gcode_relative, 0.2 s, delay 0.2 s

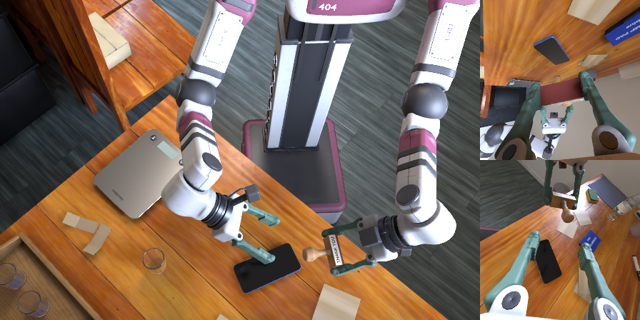R 533 -188 956, 25 76 -60, 97 -22 13, 67. L 556 -48 919, 4 -71 -70, 99 12 -7, 63. Camera 810 -270 1841, -46 3 -89, 5 100 1

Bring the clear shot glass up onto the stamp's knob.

T1 G91 G1 X-12.5 Y-38.0 Z-1.8 A1.0 B-0.3 C-7.9 S67.4
T2 G91 G1 X-3.5 Y-9.7 Z17.5 A2.7 B13.0 C11.1 S53.8
